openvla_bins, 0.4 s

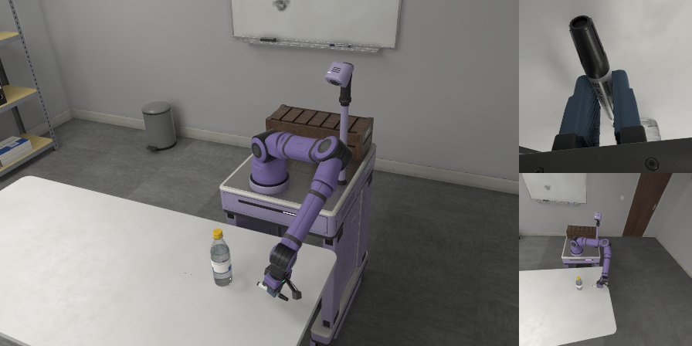R 52 419 1673, -14 74 65, -66 42 -62, 14. Camera 2128, -5 -85 -52

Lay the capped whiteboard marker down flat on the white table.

144 142 163 134 124 131 20
